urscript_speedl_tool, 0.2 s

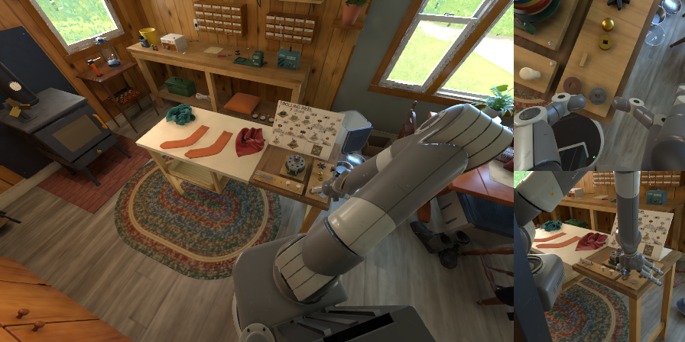R 375 848 508, 2 92 39, 100 0 -5, 40, tips 0 -33 158, 30 125 157, 0 31 160, -30 125 156. Base. Camera 895, 0 79 61, 100 0 0

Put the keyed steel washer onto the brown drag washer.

speedl(in_tool([-0.014, 0.000, 0.046, 0.02, 0.02, 0.01]), a=5)
rq_move(187)
set_thumb([0.000, 0.000, 0.000])
set_index([0.000, 0.000, 0.000])
set_middle([0.000, 0.000, 0.000])
set_ring([0.000, 0.000, 0.000])
set_base([0.000, 0.000, 0.00])
